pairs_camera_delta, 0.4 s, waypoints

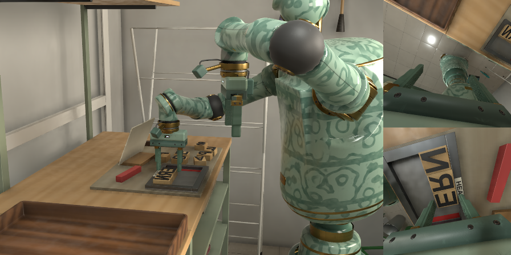R -72 126 1464, 0 97 24, -98 -5 18, 57. L 98 -4 1094, 0 97 22, -5 -22 97, 110. Camera 494, 0 -97 -22

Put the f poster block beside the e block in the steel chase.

R: position x=+1 y=-13 z=+0 rotation rx=+0.0 ry=+0.5 rz=+0.1 | L: position x=+0 y=+0 z=+0
